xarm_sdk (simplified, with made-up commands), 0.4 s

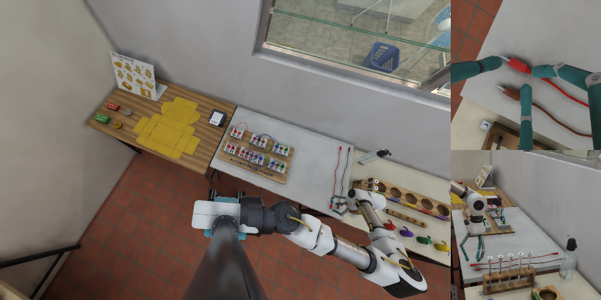R 123 -732 43, -3 1 -100, 95 -31 -4, 34, tips 0 -40 200, 13 8 200, -13 8 199. Base. Camera 30 -10 1157, 36 3 -93, 8 -100 -1
arm.set_servo_cartesian([123.3, -732.1, 42.7, -177.8, -0.2, 71.8])
arm.set_gripper_position(165)
arm.move_thumb(0.0, -39.8, 199.7)
arm.move_index(13.1, 7.7, 199.6)
arm.move_middle(-12.9, 8.1, 199.1)
base.move(0.0, 0.0, 0.0)

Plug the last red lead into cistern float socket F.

arm.set_servo_cartesian([123.8, -731.3, 36.5, -177.9, -0.1, 71.9])
arm.move_thumb(0.0, -40.0, 199.7)
arm.move_index(12.4, 7.5, 199.7)
base.move(0.1, 0.0, 0.0)
